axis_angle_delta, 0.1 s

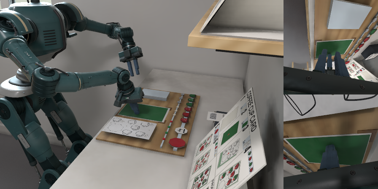R 529 -46 27, 23 38 -90, -97 0 -25, 0. L 456 142 136, 38 -41 -83, 91 1 41, 20. Base. Camera 857 -1116 588, -25 88 -39, 96 29 3

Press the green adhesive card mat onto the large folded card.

right position: -3.8 0.1 -0.5; rotation: -0.01 0.98 0.22 1.2
left position: 0.0 0.0 0.0
